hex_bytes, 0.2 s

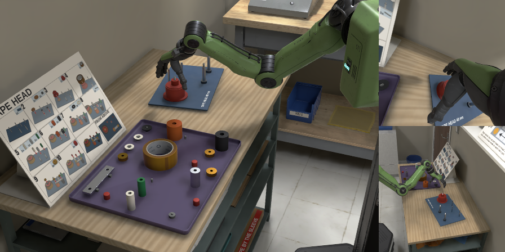R -75 795 1536, 0 100 0, -68 0 73, 96, tips 15 -19 120, 21 111 121, 4 112 122, -13 113 118. Base. Camera 918, -1 54 84, 100 2 0

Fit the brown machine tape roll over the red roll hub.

9666CE7FF7FA7FF6440008008007F680C80D7FD80180480C800800800800800800
